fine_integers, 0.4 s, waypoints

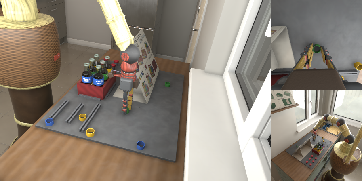R 645 -231 38, 1 0 -100, -10 -100 0, 30. Base. Camera 747 -1034 649, -7 84 -53, 99 14 9
64490,-23118,3847,-31356,1539,-98,2983,0,0,0

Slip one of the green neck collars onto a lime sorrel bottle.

56286,-19981,15896,-31149,1500,2845,2569,3,0,1
